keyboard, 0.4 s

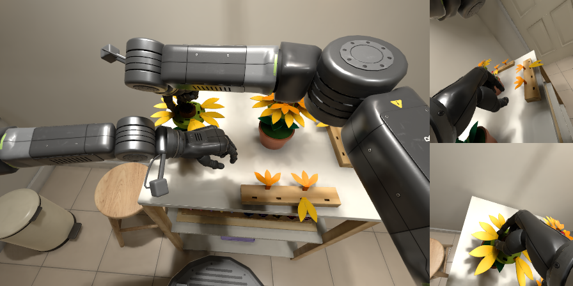R -106 372 421, -13 99 10, 42 -4 91, 7, tips 15 31 124, 16 62 126, 7 44 74, -10 40 66, -21 39 59. L 27 425 265, 41 91 11, -87 42 -25, 7, tips 15 -31 125, 15 -62 125, 6 -44 74, -10 -41 66, -22 -39 59. Base. Head 5 49. Camera 1358, 0 79 61, 100 0 0

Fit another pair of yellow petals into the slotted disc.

R> d1 r17 L> d71 f16 s15 k2 e6 j8 z6 thumb 0 4 0 index 0 -5 0
